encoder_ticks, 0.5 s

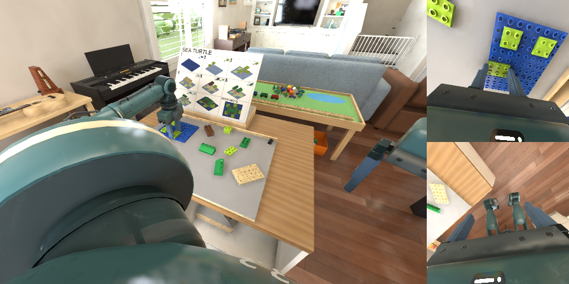R joints 104 17 -77 105 -72 103 -88, 353 -8 247, 0 0 -100, 0 -100 0, 110. L joints -28 70 39 85 72 -97 99, 301 630 37, 1 -1 -100, 90 44 1, 41. Torso joints 327. Base. Head 52 40. Camera 82 67 465, 47 60 -64, 79 -61 0
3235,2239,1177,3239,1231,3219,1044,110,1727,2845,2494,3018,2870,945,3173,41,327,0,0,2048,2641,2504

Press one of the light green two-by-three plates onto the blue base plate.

3234,2239,1176,3240,1230,3219,1044,110,1727,2844,2493,3017,2871,946,3171,56,328,0,0,2048,2641,2504
